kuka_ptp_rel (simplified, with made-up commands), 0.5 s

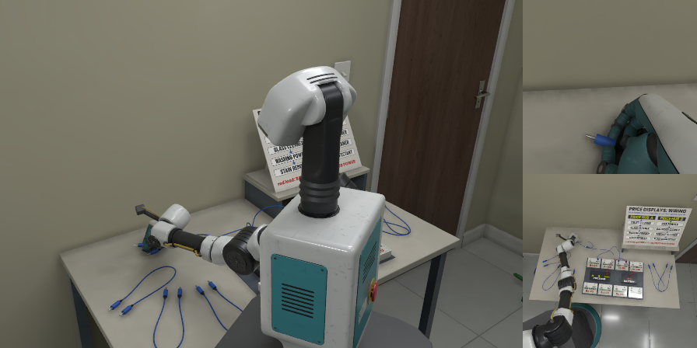R joints 43 11 43 -9 -40 67, 698 -378 -4, 42 27 -86, 55 -83 1, 0, tips 18 35 105, 19 56 107, 6 44 71, -10 40 63, -21 40 57. Torso joints 351. Base. Camera -216 695 899, 38 -82 -42, -90 -43 2

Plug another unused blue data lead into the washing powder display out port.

PTP_REL {A1 -0.90, A2 0.55, A3 8.74, A4 1.89, A5 -7.73, A6 -1.90}
GRIP(0.0)
SET_thumb({thumb_x -0.8, thumb_y -4.6, thumb_z 3.1})
SET_index({index_x -0.7, index_y 3.8, index_z 3.0})
SET_middle({middle_x 0.1, middle_y 0.1, middle_z -5.6})
SET_ring({ring_x 0.1, ring_y 0.0, ring_z -4.2})
SET_little({little_x -0.7, little_y 0.9, little_z -2.9})
